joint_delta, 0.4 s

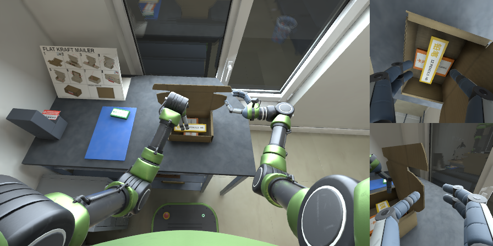R joints 26 17 70 79 -109 -8, 632 -227 1016, 72 69 -11, 70 -70 13, 46, tips 0 -32 146, 12 31 147, -12 31 147. L joints -25 12 95 -14 -72 -143, 557 5 932, -4 -16 -99, 99 15 -6, 74, tips 0 46 146, 12 -45 147, -12 -45 147. Torso joints 710. Base. Head 0 60. Camera 101 -2 1699, 50 0 -87, 0 -100 0

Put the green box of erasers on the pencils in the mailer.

R500500500500500500501t500500500i500500500m500500500 L570482589544377736501t500500500i500499500m500499500 B500500500 E499500
